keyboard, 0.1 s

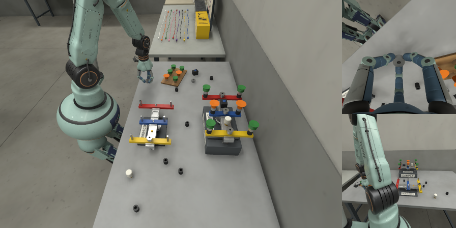R -175 665 933, 0 100 0, 94 0 35, 21, tips 0 -19 146, 16 10 146, -16 9 146. Base. Camera 723, -2 73 69, 100 3 0

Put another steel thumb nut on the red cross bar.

> d6 r11 s18 q9 x15 thumb 0 0 -1 index -1 0 -1 middle 1 0 -1
